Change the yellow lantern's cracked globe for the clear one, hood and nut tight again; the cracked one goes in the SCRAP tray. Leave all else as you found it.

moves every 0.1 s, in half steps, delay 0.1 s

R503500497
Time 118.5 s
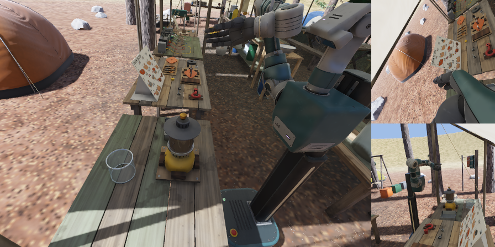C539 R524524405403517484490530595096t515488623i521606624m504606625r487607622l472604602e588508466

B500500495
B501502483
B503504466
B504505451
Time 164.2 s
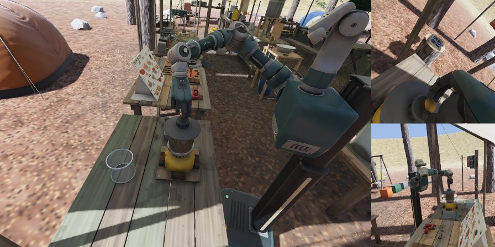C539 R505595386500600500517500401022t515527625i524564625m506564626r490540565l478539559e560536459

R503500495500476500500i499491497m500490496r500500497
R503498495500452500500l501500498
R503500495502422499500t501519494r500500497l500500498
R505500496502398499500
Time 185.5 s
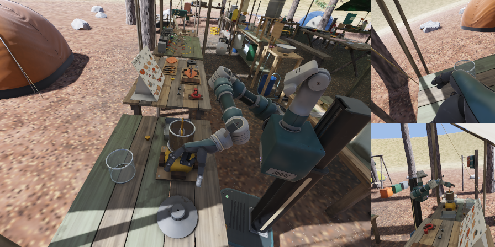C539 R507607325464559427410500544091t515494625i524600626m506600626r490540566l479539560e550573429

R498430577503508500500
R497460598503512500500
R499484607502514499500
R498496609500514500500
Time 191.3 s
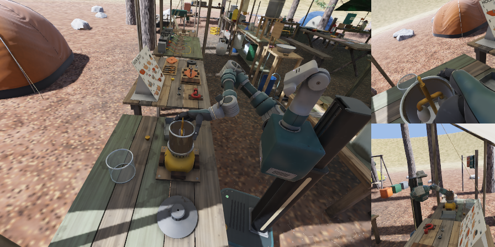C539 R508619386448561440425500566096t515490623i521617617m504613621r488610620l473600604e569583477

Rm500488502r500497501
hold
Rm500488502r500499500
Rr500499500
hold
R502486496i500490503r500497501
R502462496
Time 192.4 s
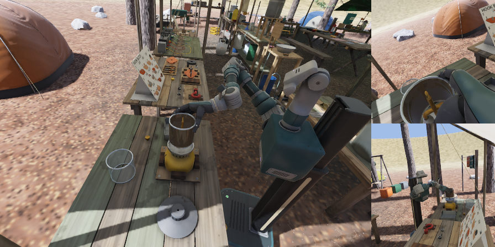C539 R508606386448561440425501566096t514493624i520614618m503613622r487609620l473605602e573577476

R503388497e530456489
R503386497e524458486
R500404516501502502500
R495438548501504502500
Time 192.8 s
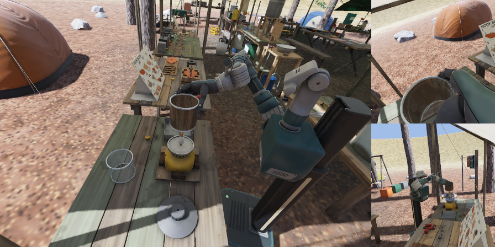C539 R508581386448560440425501566096t514493624i520614618m503613622r487609620l473605602e579567474

R493478580500506500500
R491510597500508500500
R492528602500510500500
R492534602500510500500
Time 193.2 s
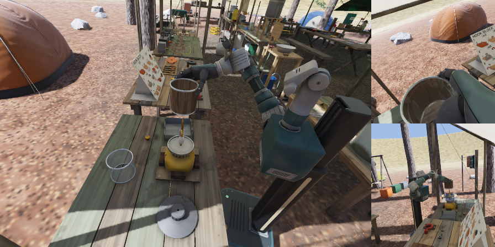C539 R507575402446561442427501569096t514493624i520614618m503613622r487609620l473605602e586571482

R494538600501508502500e554554554
R492542599501508502500t500522502m501487502l499503498e557552549
R493550593500508500500
R493560587500508500500
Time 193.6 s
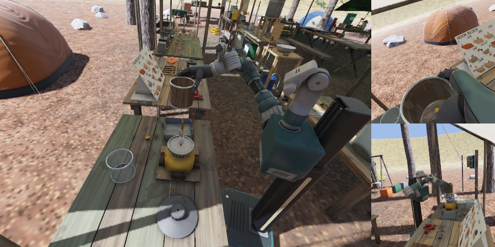C539 R505583424442560446432500573096t514493624i520614618m503613622r487609620l473605601e597582493

R493574577502508499500
R496584565502506499500
R496594549500506500500
R498600535
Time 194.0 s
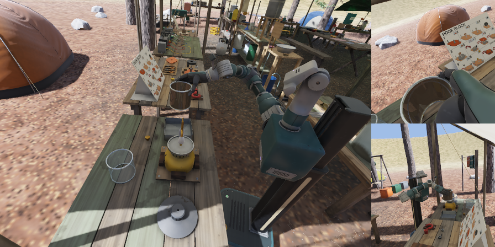C539 R504599442440561449436501576096t514493624i521614618m504612622r487609620l473606601e607595500

R499606521e528544513
R500608510e523534510
R501598502
R503580497
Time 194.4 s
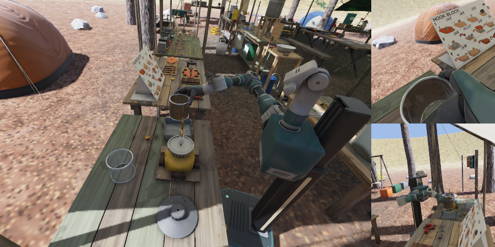C539 R504622448439561449437501578096t514493624i521614618m504612622r487609620l473606601e612604503

R503554497
R502522499i501492503
hold
hold
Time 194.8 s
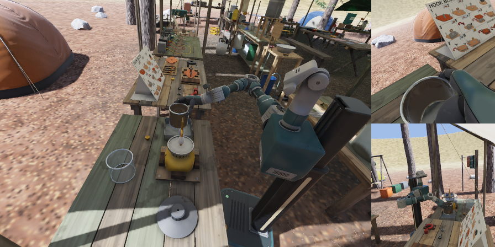C539 R504635448439561449437501578096t514493624i521614618m504612622r487609620l473607601e613609503

hold
hold
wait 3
R502528499500500503500
R502560499
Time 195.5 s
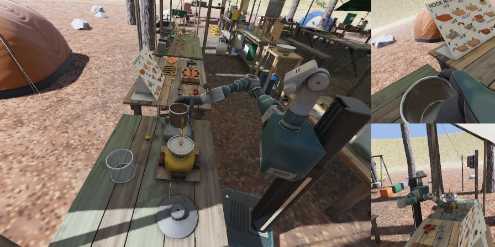C539 R504635448438560450437501578096t514493624i521614618m504612622r487609620l472607601e613608503

R503572500498500501500
R503564497497500503500
R503550497
R503532497
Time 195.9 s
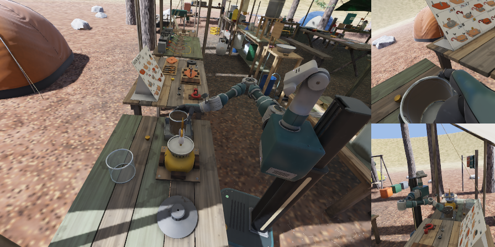C539 R504650448438559449437501578096t514493624i521614618m504612622r487609620l472607600e613614504

R503514497
Rt501522503i499493503m500487503
Rt500527504i499487506m500482505r500496501l500496502
hold
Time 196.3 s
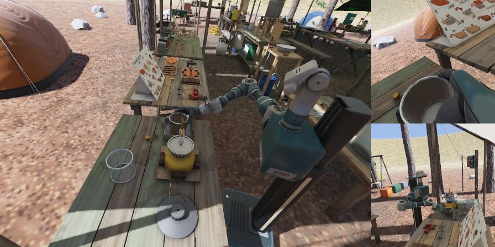C539 R504652448437559449437500578096t515492624i521614618m504612622r487609620l472607601e613616504

Rt499521503i499491504m500487503r500498501l500498501
Rt500508502i500497501m500496500r500501500l499504498
R499502498t500501500i500501498m500501498r500502499l499506496
Rt500499500i500502498m500502498r500503499l500505497
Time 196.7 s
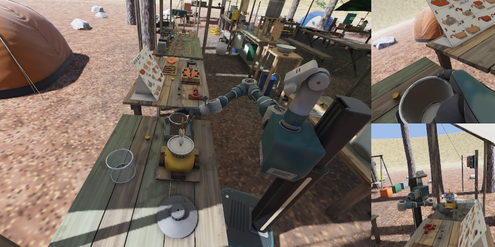C539 R504652448437559449437500578096t516491624i522614619m504612623r487608620l473603603e613616504

R500496497i500502498m500502498r500503498l500504497
R503476497t500499500i500503498m500503498r500503498
R502452499t500496499i500507495m500505496r500506496l499509493
R500424497t500486492i500512491m500511491r500511493l500509493
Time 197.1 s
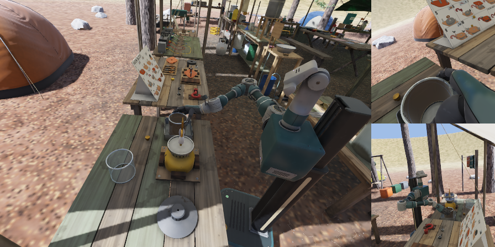C539 R504649448437559449437501578096t515489623i522617616m504615620r487612618l473605602e613615504

R495408491503498500500t501480489m500513489r500515490l498513490e500462500
R479414471503490500500t499482488i499507495m500511491r500510492l497514487e474456493
R460432447500484500500t499490492r500507495
R445460429498478501500t499496495m500501500
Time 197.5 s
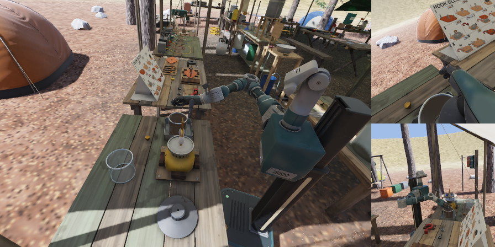C539 R501632444440559446433500575096t516469612i521629608m504629609r487626609l471619590e611608503

R438482419498474501500m500498502
R435494416500474500500
R435498416500474500500
R435500416498474501500e422484460
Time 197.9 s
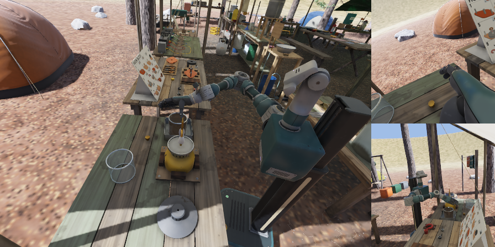C539 R487628428451559436421500561096t515467609i521629607m504628611r487628607l470623586e594604498

R435500416498472501500i500499501e422486455
R435498416498472501500i500498502e424488451
R435500416500474500500
R434500415501474502500
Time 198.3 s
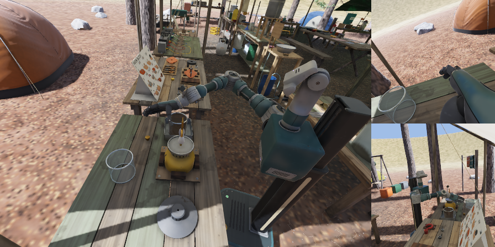C539 R473628410465558426410501543096t515467609i521628609m504628611r487628607l470623586e576601489

R435500413498474501500
R435502416498474501500
R433502418500474500500
R432500416500474500500
